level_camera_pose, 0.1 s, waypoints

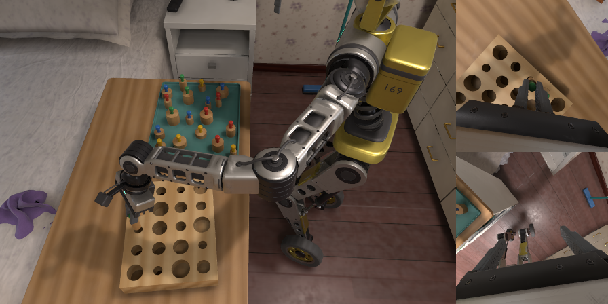R 200 673 1188, 0 100 0, 46 0 89, 110. L -248 784 381, -25 95 -18, -57 0 82, 14. Base. Camera 923, -1 80 60, 100 1 0
R550668547500600500546500589110 L438696345475595482443500582014 B500500500

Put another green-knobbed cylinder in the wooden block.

L438697345475595482443500582000
